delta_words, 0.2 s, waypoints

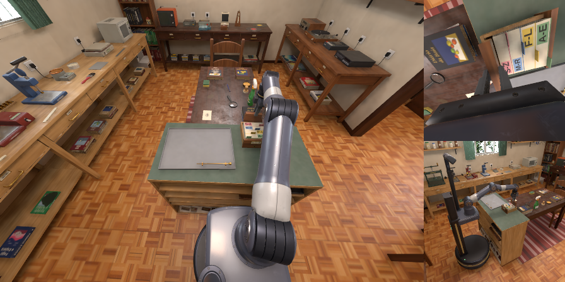R 277 585 693, -8 100 1, -3 1 -100, 22. Base. Head 1 51. Camera 1598, 0 78 62, 100 0 0

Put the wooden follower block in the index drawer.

R down 15 near 2 tipaway 0 close 8 B500500500 E500499
